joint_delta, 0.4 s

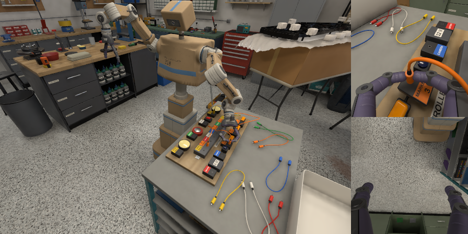R joints 147 10 -146 67 -84 64 32, 430 -292 1221, 2 0 -100, 0 100 0, 126, tips 0 -74 146, 0 74 147. L joints 94 24 135 113 63 -68 -110, 356 597 891, 70 44 -56, 53 -85 0, 8, tips 0 13 130, 0 -12 131. Torso joints 525. Base. Camera 1050 724 1551, -64 -48 -60, -60 80 0

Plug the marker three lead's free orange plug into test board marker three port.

R501491489491500512492500i500500500 L485491511487458493546492t500480485i500531475 T498
